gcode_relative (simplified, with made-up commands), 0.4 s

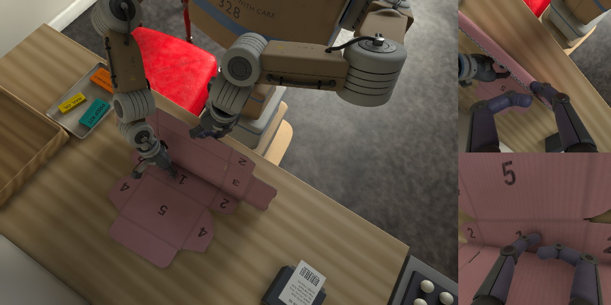R 479 -35 18, 1 32 -95, -14 -94 -32, 0, tips 0 1 145, 0 11 108. L 384 55 211, -1 -14 -99, -70 70 -9, 0, tips 0 0 146, 0 -11 108. Base. Camera 698 216 945, -37 -13 -92, -48 88 6

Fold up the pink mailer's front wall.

T1 G91 G1 X0.2 Y-0.3 Z-0.1 A0.0 B0.0 C0.0 S0.7
T2 G91 G1 X17.6 Y-0.4 Z4.0
